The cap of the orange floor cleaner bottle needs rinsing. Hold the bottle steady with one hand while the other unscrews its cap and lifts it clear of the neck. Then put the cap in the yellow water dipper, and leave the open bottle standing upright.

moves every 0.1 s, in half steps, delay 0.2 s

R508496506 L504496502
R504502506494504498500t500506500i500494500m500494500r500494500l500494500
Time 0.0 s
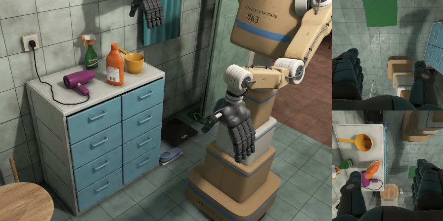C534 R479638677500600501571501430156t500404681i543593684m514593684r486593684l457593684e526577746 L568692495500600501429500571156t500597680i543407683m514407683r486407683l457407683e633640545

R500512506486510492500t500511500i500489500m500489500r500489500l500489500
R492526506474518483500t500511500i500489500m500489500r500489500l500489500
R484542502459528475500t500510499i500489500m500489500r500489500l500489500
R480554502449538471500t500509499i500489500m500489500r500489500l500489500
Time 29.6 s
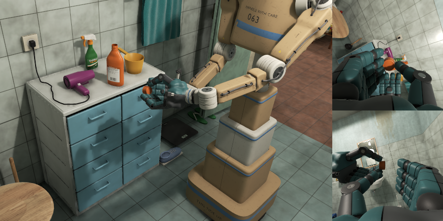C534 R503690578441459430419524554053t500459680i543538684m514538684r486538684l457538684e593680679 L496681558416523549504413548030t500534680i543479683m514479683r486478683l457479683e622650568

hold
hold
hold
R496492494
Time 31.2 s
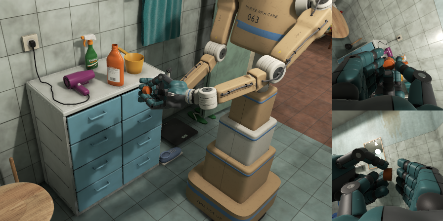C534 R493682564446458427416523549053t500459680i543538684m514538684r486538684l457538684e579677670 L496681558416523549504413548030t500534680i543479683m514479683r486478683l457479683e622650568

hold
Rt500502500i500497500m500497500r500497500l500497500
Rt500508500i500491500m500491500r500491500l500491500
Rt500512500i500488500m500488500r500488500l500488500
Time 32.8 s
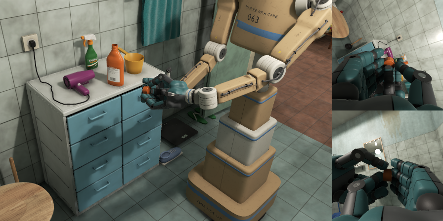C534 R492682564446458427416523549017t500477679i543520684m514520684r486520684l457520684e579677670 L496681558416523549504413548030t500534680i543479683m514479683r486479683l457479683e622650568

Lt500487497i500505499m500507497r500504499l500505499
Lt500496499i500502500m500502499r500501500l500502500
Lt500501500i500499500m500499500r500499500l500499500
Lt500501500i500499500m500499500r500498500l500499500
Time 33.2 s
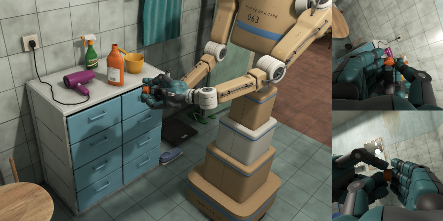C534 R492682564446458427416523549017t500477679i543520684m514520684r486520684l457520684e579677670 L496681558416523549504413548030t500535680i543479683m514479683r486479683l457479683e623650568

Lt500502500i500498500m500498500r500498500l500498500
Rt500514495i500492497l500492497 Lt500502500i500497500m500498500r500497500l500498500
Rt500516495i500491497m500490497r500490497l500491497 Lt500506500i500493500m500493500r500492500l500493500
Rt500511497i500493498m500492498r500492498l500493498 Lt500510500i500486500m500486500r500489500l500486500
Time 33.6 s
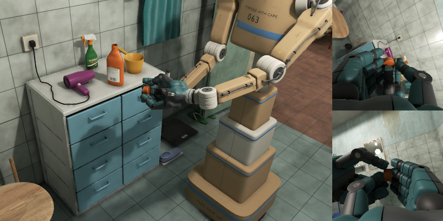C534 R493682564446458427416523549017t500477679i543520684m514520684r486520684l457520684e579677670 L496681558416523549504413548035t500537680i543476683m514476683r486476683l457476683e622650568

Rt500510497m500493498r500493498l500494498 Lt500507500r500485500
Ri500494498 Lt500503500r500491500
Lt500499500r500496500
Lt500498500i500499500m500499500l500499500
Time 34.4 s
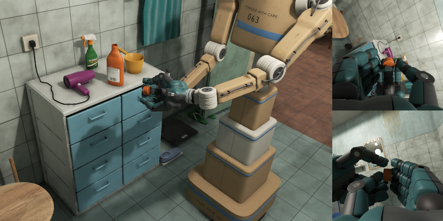C534 R492682564446458427416523549018t500476680i543519684m514519684r486519684l457519684e579677670 L496681558416523549504413548054t500542680i543462684m514462684r486462684l457462684e622650568

R473518553502498500500
R474520575506496504500
R482520590512494508500
R495518608518490510500
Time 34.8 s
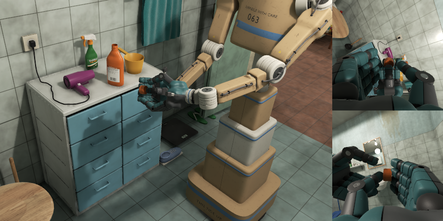C534 R486686575448459425415521548018t500476680i543519684m514519684r486519684l457519684e575677678 L496681558416523549504413548054t500542680i543462684m514462684r486462684l457462684e622650568

R503514618522488509500
R507512624524486509500
R507510624526486509500t500512496i500493498m500493497r500493497l500493498
R507510622528486509500t500514495i500493497m500492497r500492497
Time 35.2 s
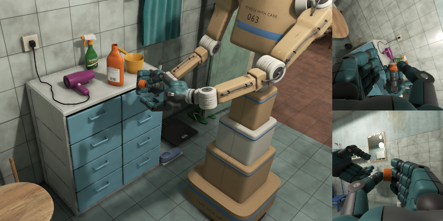C534 R486691599458468415410508542018t500476680i543519684m514519684r486519684l457519684e575678702 L496681558416523549504413548054t500542680i543462684m514462684r486462684l457462684e622650568

R507508622530484509500i500492497l500492497
R507506622532484507500
R507504622532484507500m500491497
R507502624534484507500
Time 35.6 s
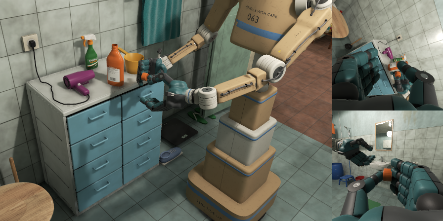C534 R487694625469487406405493532017t500476680i543519684m514519684r486519684l457519684e572668729 L496681558416523549504413548054t500542680i543462684m514462684r486462684l457462684e622650567

R505500620536486505500
R503500622538486505500
R499498620538484505500
R493496620540482505500
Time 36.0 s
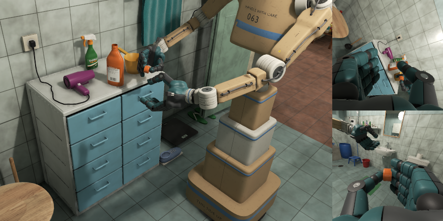C534 R487696652480514403403482517017t500476680i543519684m514519684r486519684l457519684e566649753 L496681558416523549504413548054t500542680i543462684m514462684r486462684l457462684e622649567

R487494618544482505500
R477494619546480507500
R469492615548478507500
R461492613550478509500
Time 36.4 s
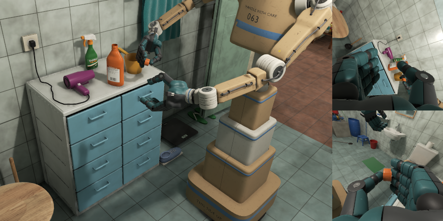C534 R485697674491540409403477500017t500476680i543519684m514519684r486519684l457519684e559630763 L496681558416523549504413548054t500542680i543462684m514462684r486462684l457462684e622649567

R457492609550478509500
R455498609550480509500
R454502605550482511500
R458506601548482511500
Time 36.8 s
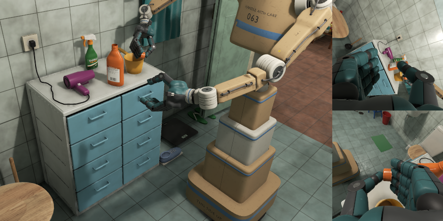C534 R474697701501573432407475472017t500476680i543519684m514519684r486519684l457519684e546609764 L496681558416523549504413548054t500542680i543462684m514462684r486462684l457462684e622649567

R462510591544486509500
R474512569534490507500
R485508542522494505500
R494502520
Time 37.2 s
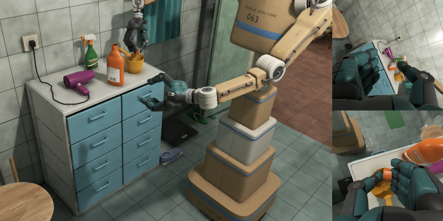C534 R465700719501590456412480456017t500476680i543519684m514519684r486519684l457519684e542606761 L496681558416523549504413548054t500542680i543462684m514462684r486462684l457462684e622650567

R502498506504500502500t500512496i500493498m500492497l500493498
Rt500509497i500495498m500493497r500494498l500495498
hold
R504496500
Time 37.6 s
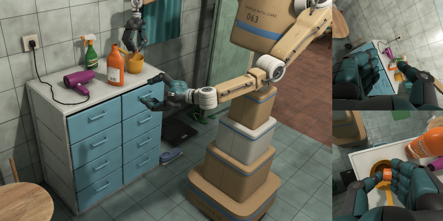C534 R464701723500593462413482453018t500476680i543519684m514519684r486519684l457519684e541607760 L496681558416523549504413548054t500542680i543462684m514462684r486462684l457462684e623650567

R504502498t500510497
R506510492
R508522488
R508530488
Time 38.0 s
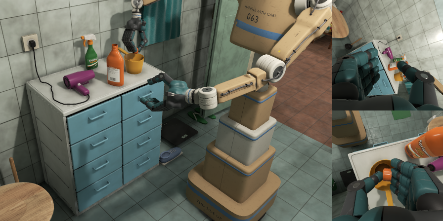C534 R463702723500593462413482453018t500475680i543519683m514519683r486519683l457519683e541608760 L496681558416523549504413548054t500542680i543462684m514462684r486462684l457462684e622650567

R508536490
R506536494
R506530498
R506522498
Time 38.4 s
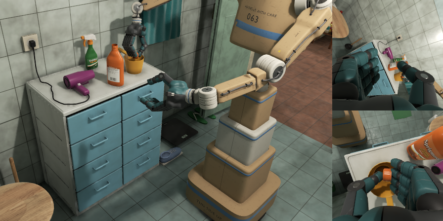C534 R464710721500593462413481454018t500475680i543519683m514519683r486519683l457519683e541616758 L496681558416523549504413548054t500542680i543462684m514462684r486462684l457462684e622650567

R504512500
R504504500
hold
hold
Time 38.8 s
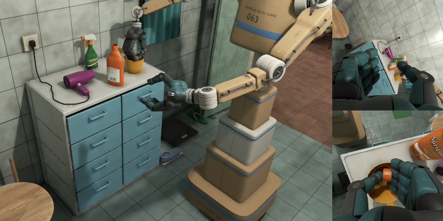C534 R464715720500593462413481454018t500475680i543519683m514519683r486519683l457519683e542622756 L496681558416523549504413548054t500542680i543462684m514462684r486462684l457462684e623650567

hold
Rt500506499i500497499m500497499r500497499l500497499
Rt500501500i500501500m500501500r500501500l500501500
Rt500499500
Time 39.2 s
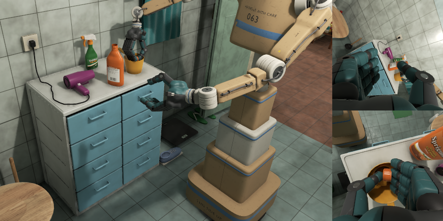C534 R464715720500593462413481454018t500475680i543519683m514519683r486519683l457519683e542622756 L496681558416523549504413548054t500542680i543462684m514462684r486462684l457462684e622650567

Rt500499500i500502500m500502500r500502500l500502500
Rt500498500i500502500m500502500r500502500l500502500
Rt500497500i500503500m500503500r500503500l500503500
Rt500496500i500503500m500503500r500504500l500503500
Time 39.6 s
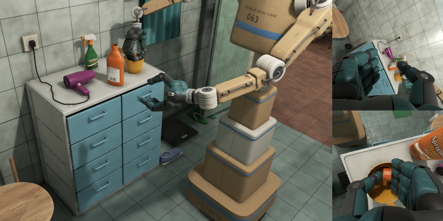C534 R464715720500593462413481454023t500473680i543522684m514522684r486522684l457522684e542622756 L496681558416523549504413548054t500542680i543462684m514462684r486462684l457462684e622650567

Ri500504500m500504500r500505500l500504500
Rt500499500r500503500
hold
R504490502
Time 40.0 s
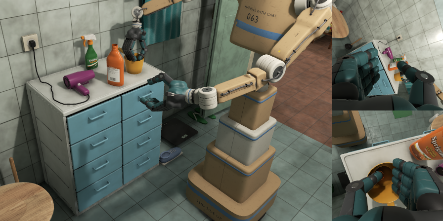C534 R464715720500593462413481454029t500470680i543525684m514525684r486525684l457525684e542622756 L496681558416523549504413548054t500542680i543462684m514462684r486462684l457462684e622650567

R504482502
R506466502
R506446502498500502500
R502426502492500502500
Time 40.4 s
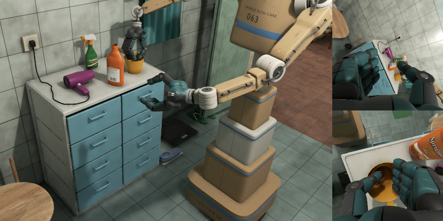C534 R464712721500593462413481454030t500470680i543526684m514526684r486526684l457526684e542619757 L496681558416523549504413548054t500542680i543462684m514462684r486462684l457462684e622650567

R502414504486500500500
R502406504480500500500
R504404504478500501500
R504416504480500500500
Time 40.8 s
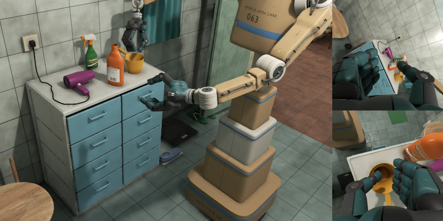C534 R464696721500589454414477455030t500470680i543526684m514526684r486526684l457526684e541603761 L496681558416523549504413548054t500542680i543462684m514462684r486462684l457462684e622650567

R504438502484500500500
R506462502490500500500
hold
hold
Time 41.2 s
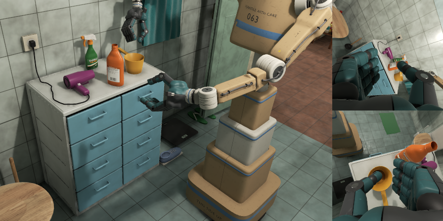C534 R464684721500584445413472458030t500470680i543526684m514526684r486526684l457526684e540591761 L496681558416523549504413548054t500542680i543462684m514462684r486462684l457462684e622649567

hold
Rt500495500i500506500m500506500r500506500l500506500
R508492500t500489500i500511500m500511500r500511500l500511500
Rt500484500i500516500m500516500r500516500l500516500
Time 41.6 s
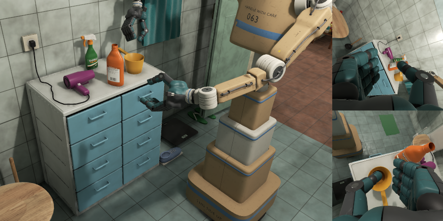C534 R464683721500583445413472458031t500470680i543526684m514526684r486526684l457526684e540591761 L496681558416523549504413548054t500542680i543462684m514462684r486462684l457462684e622650567

Rt500486500
hold
hold
hold
